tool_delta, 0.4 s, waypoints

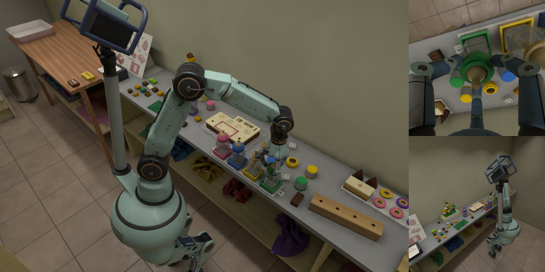R 245 870 758, 0 100 0, 2 0 100, 49, tips 0 -32 146, 28 16 146, -28 17 146. Base. Camera 1001, -3 67 74, 100 5 0

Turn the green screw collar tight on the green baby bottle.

R500500502500501597485t500512496i485492495m516491494 B500500500
